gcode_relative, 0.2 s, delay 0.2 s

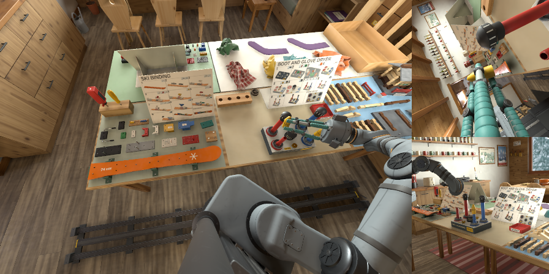R 484 95 274, -19 95 -23, 37 -14 -92, 38. Base. Camera -10 205 826, 35 25 -90, 58 -81 0

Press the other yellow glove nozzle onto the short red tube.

G91 G1 X0.8 Y-9.9 Z-38.5 A2.3 B-0.6 C-0.6 S20.0
